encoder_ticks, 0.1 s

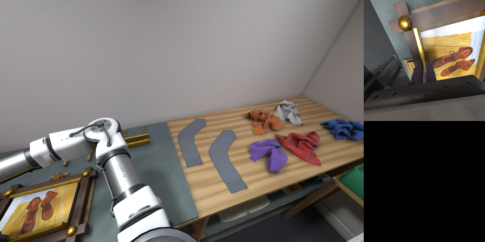R joints -12 95 -87 102 -84 94 24, 473 438 925, 1 -5 -100, 100 0 1, 9. Torso joints 623. Base. Camera 252 -25 1425, 74 -23 -64, -30 -96 0
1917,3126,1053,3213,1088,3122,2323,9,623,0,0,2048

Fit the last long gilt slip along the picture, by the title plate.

1917,3122,1048,3214,1083,3118,2323,0,623,0,0,2048
